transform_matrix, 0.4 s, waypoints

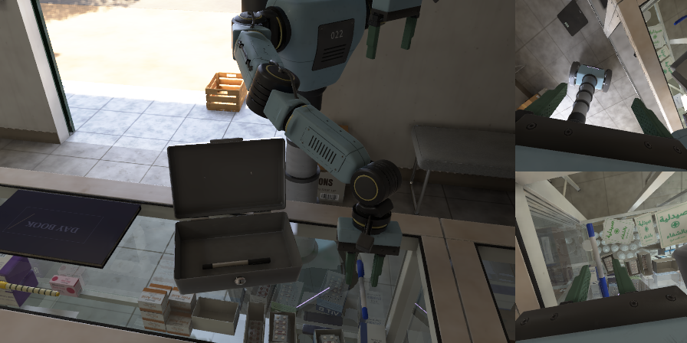R 633 -385 1023, 14 -12 -98, -66 -75 0, 38. L 351 -67 1344, 0 0 -100, 0 -100 0, 110. Camera 977 -870 1660, -68 47 -57, 57 82 0
right matrix: 0.738 -0.659 0.144 0.633 -0.647 -0.752 -0.124 -0.385 0.190 -0.002 -0.982 1.023; gripper: 0.038
left matrix: 1.000 0.001 0.000 0.351 0.001 -1.000 -0.001 -0.067 0.000 0.001 -1.000 1.344; gripper: 0.110

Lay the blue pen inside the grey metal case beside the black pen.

right matrix: 0.737 -0.660 0.144 0.638 -0.648 -0.751 -0.124 -0.380 0.190 -0.002 -0.982 1.013
left matrix: 1.000 0.001 0.000 0.351 0.001 -1.000 0.000 -0.067 0.000 0.000 -1.000 1.344
